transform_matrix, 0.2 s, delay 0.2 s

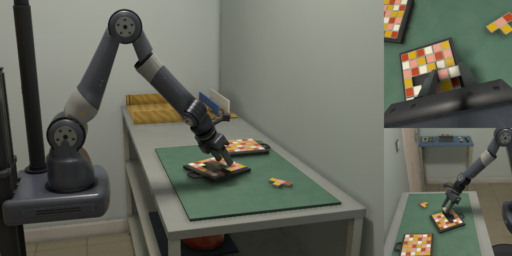R 566 31 73, 52 23 -82, 43 -90 2, 48. Base. Camera 170 -1378 588, 19 94 -27, 98 -20 -1
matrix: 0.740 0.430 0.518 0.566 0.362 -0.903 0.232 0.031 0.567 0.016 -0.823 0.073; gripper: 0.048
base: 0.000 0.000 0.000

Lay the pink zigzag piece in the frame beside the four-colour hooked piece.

matrix: 0.749 0.425 0.508 0.567 0.354 -0.905 0.236 0.038 0.560 0.003 -0.829 0.065; gripper: 0.039
